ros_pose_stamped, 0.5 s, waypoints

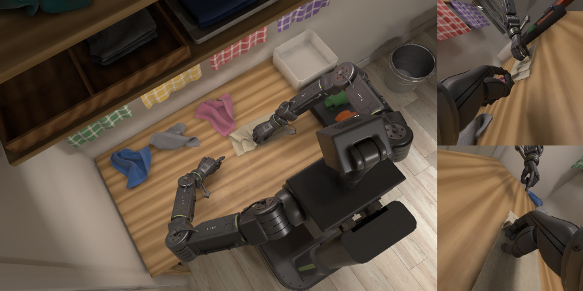R 443 -10 821, 2 16 -99, 13 98 16, 15, tips 13 25 104, 17 54 105, 3 53 105, -11 54 102, -23 56 92. L 436 234 862, 15 -34 -93, -38 85 -37, 0, tips 28 -66 79, 24 -92 102, 4 -33 54, -9 -31 49, -19 -31 46. Base. Camera -40 342 2288, 36 -11 -93, -51 -85 -10
right_pose: {position: {x: 0.4427, y: -0.0100, z: 0.8209}, orientation: {x: 0.068, y: 0.995, z: 0.079, w: 0.004}}
right_gripper: {position: 0.0153}
right_thumb: {thumb_x: 0.0126, thumb_y: 0.0255, thumb_z: 0.1040}
right_index: {index_x: 0.0173, index_y: 0.0537, index_z: 0.1051}
right_middle: {middle_x: 0.0033, middle_y: 0.0532, middle_z: 0.1049}
right_ring: {ring_x: -0.0105, ring_y: 0.0540, ring_z: 0.1019}
right_little: {little_x: -0.0235, little_y: 0.0560, little_z: 0.0916}
left_pose: {position: {x: 0.4356, y: 0.2342, z: 0.8619}, orientation: {x: -0.206, y: 0.960, z: -0.187, w: 0.041}}
left_gripper: {position: 0.0000}
left_thumb: {thumb_x: 0.0278, thumb_y: -0.0660, thumb_z: 0.0791}
left_index: {index_x: 0.0238, index_y: -0.0920, index_z: 0.1024}
left_middle: {middle_x: 0.0043, middle_y: -0.0334, middle_z: 0.0537}
left_ring: {ring_x: -0.0086, ring_y: -0.0313, ring_z: 0.0494}
left_little: {little_x: -0.0186, little_y: -0.0315, little_z: 0.0461}
base: {forward: 0.0000, left: 0.0000, turn_left: 0.000}

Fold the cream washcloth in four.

right_pose: {position: {x: 0.4436, y: -0.0043, z: 0.8208}, orientation: {x: 0.069, y: 0.996, z: 0.060, w: 0.002}}
right_gripper: {position: 0.0300}
right_thumb: {thumb_x: 0.0126, thumb_y: 0.0162, thumb_z: 0.1047}
right_index: {index_x: 0.0174, index_y: 0.0587, index_z: 0.1051}
right_middle: {middle_x: 0.0033, middle_y: 0.0593, middle_z: 0.1049}
right_ring: {ring_x: -0.0105, ring_y: 0.0591, ring_z: 0.1019}
right_little: {little_x: -0.0235, little_y: 0.0611, little_z: 0.0916}
left_pose: {position: {x: 0.4353, y: 0.2343, z: 0.8617}, orientation: {x: -0.206, y: 0.960, z: -0.186, w: 0.041}}
left_thumb: {thumb_x: 0.0278, thumb_y: -0.0659, thumb_z: 0.0791}
left_index: {index_x: 0.0237, index_y: -0.0917, index_z: 0.1024}
left_middle: {middle_x: 0.0042, middle_y: -0.0331, middle_z: 0.0544}
left_ring: {ring_x: -0.0086, ring_y: -0.0314, ring_z: 0.0493}
left_little: {little_x: -0.0181, little_y: -0.0316, little_z: 0.0463}
base: {forward: 0.0002, left: -0.0002, turn_left: 0.000}
